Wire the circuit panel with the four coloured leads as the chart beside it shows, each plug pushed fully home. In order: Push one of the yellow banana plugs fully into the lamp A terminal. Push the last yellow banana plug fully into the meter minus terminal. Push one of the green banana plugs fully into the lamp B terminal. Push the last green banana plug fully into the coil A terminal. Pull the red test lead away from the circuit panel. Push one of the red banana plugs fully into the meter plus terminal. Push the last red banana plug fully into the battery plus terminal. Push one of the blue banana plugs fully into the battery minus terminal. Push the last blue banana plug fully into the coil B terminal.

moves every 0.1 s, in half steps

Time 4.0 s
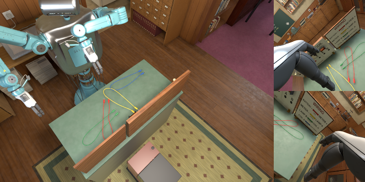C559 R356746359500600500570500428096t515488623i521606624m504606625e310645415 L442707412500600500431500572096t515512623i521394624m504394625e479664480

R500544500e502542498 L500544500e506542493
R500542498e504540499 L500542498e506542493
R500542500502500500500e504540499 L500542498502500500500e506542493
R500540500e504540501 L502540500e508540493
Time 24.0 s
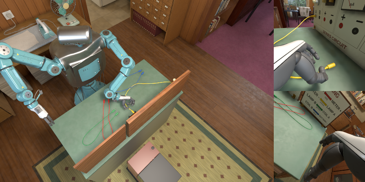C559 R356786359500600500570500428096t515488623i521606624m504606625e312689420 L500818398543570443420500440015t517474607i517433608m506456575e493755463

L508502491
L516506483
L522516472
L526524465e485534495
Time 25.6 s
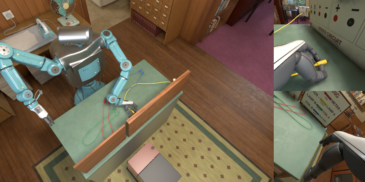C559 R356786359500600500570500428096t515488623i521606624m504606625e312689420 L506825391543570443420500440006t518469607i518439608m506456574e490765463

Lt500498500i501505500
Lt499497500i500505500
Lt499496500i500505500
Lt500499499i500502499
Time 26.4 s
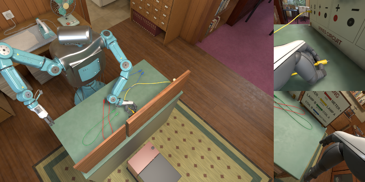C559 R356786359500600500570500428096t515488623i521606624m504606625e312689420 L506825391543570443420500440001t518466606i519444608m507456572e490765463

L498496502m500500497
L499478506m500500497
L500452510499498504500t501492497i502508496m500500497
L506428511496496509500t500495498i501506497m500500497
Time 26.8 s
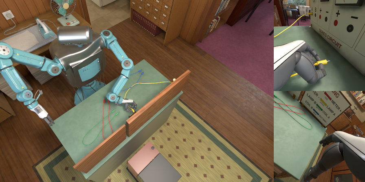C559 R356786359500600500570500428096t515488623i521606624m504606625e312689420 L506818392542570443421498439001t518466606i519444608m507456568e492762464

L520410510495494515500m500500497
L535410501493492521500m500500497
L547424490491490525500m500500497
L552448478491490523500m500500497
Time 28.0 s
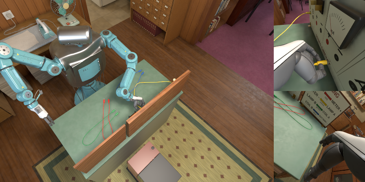C559 R356786359500600500570500428096t515488623i521606624m504606625e312689420 L520799386531573439429475434002t517466607i519444609m507455563e499750468

hold
hold
L505500497498496498500
L509500494497494497500
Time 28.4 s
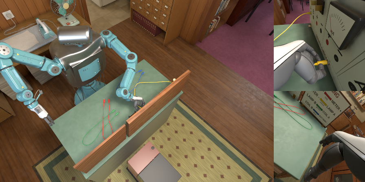C559 R356786359500600500570500428096t515488623i521606624m504606625e312689420 L521799386532572439430475433002t517466607i518444609m507455563e499750468

L517500489495492497500
L520500484495492495500
L518502483
L514502484
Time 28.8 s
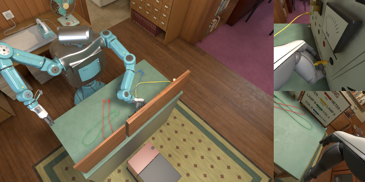C559 R356786359500600500570500428096t515488623i521606624m504606625e312689420 L525799383537570439433475431002t517466607i518444609m507455563e496751465

L510500490
L505500495
L505500497t501494497i501507496
Lt502493497
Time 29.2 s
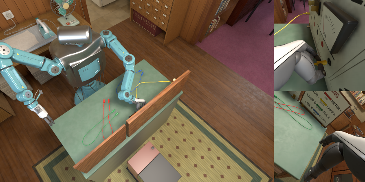C559 R356786359500600500570500428096t515488623i521606624m504606625e312689420 L526799382537570439433475431002t517466606i518444609m507455563e494751464

Lt502492496i502509495
Lt502491496i502510494
Lt503488494i503512492
L503500497t503482490i504518488m500500501
L503500495t504480489i505519487
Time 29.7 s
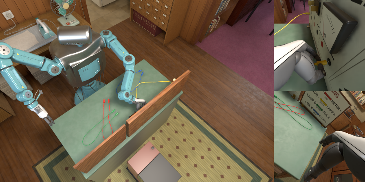C559 R356786359500600500570500428096t515488623i521606624m504606625e312689420 L526799382537570439433475431001t517466606i518444609m507455563e494751464

L504502491500498500500t504480488
L504502489500496502500i505519486
L507500487500494502500m500500499
L509498486502494500500
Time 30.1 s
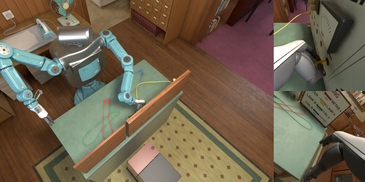C559 R356786359500600500570500428096t515488623i521606624m504606625e312689420 L527800380538571440435474428001t517465606i518444609m507455563e491752462

L512498484502492500500
L511498486502492500500
L508498490
L508498490500498500500
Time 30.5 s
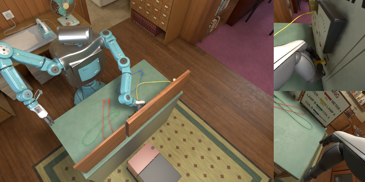C559 R356786359500600500570500428096t515488623i521606624m504606625e312689420 L528800379540572443439475425000t516464605i518444608m507455562e485752458

hold
hold
hold
L503500497
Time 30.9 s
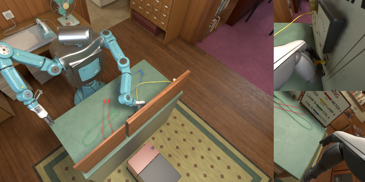C559 R356786359500600500570500428096t515488623i521606624m504606625e312689420 L528800379541572443439475425000t515464605i518443608m507455562e485752457

L500500502
L497500503
hold
hold
hold
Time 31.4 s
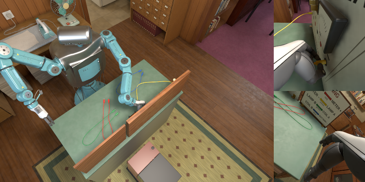C559 R356786359500600500570500428096t515488623i521606624m504606625e312689420 L528800379540572443439475425000t517465606i518444608m507455562e487752458

hold
Lt501490495i502511494
Lt499500500i500501500
Lt500501500i500499500
Lt501502500i500498500
Lt501502499i500498499
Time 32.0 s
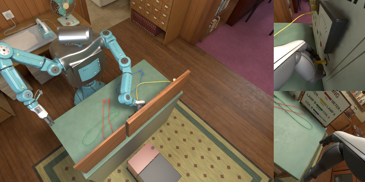C559 R356786359500600500570500428096t515488623i521606624m504606625e312689420 L528800380540572443439475425004t517467606i518441609m507455562e487752458

Lt500503500i500498499
Lt500508500i499490499m500501504
Lt500507501m500502507
Lt500504500i499494499m500501508
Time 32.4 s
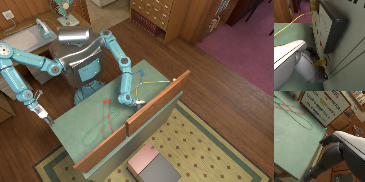C559 R356786359500600500570500428096t515488623i521606624m504606625e312689420 L527800379541572443439475425015t517474606i517432608m507457567e487752458

Lm500500506
Lm499500507
L502502500m499499506
L502500502
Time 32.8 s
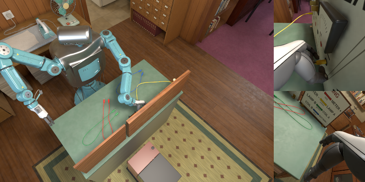C559 R356786359500600500570500428096t515488623i521606624m504606625e312689420 L527799380540572443439475425015t517474606i517432607m506457573e487752458

L499498506m500499505
L488488518m500499504
L472472537m500499503
L456458554m500499500
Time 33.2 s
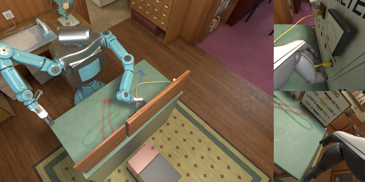C559 R356786359500600500570500428096t515488623i521606624m504606625e312689420 L523795385541571443439475425015t517474606i517432607m506456577e493750462

L443454566m500500498
L441458567
L444462564m500501498e530462533
L457472550e516456520
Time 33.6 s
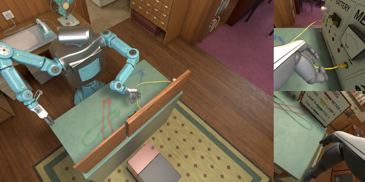C559 R356786359500600500570500428096t515488623i521606624m504606625e312689420 L511786399541571442439475425015t517474606i517432607m506457575e502743471

L473484529e506466509
L487496514e501482504
hold
hold
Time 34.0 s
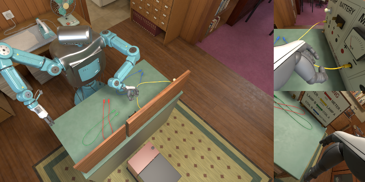C559 R356786359500600500570500428096t515488623i521606624m504606625e312689419 L508785401541571443439475425015t517474606i517432607m506457574e503738472

hold
hold
L500498500 B500497500
B499489500
B499476499
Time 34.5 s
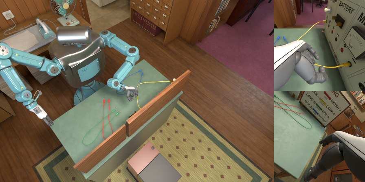C559 R354786357500600500570500428096t515488623i521606624m504606625e311689418 L506785400540572443439475425015t517474606i517432607m506457574e501738471

L497500497 B498464499
B498454499
B497446499
B497441499
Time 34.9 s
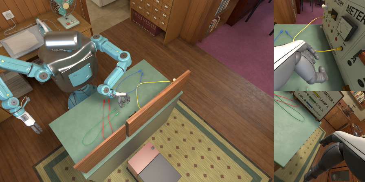C559 R337786343500600500569500428096t515488623i521606624m504606625e296689406 L490785385540572443439475425015t517474606i517432607m506457574e486738458

B497438498
B497439498
B497442499
B497447499
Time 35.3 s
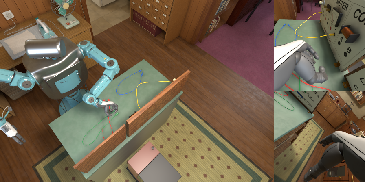C559 R316787325500600500569500428096t515488623i521606624m504606625e275689388 L468785366540572443438475425015t517474606i517432607m506457574e466738439

B497455499
B498465499
B499476499
B500488500
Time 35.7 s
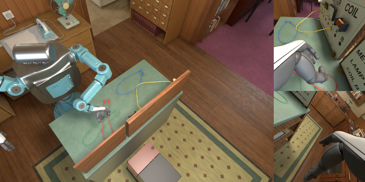C559 R304787316500600500569500427096t515488623i521606624m504606625e262689377 L457785356540572443438475426015t517474606i517432607m506457574e453738428

hold
hold
hold
hold
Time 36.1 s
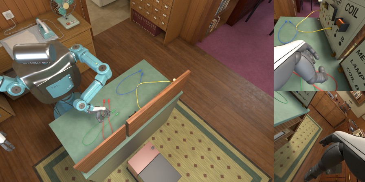C559 R305786316500600500569500427096t515488623i521606624m504606625e261689377 L458785357540572443438475426015t517474606i517432607m506457574e452738428

hold
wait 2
L499504504500496500500
L498508510502492498500e495494495
L495518523505482497500e488488489
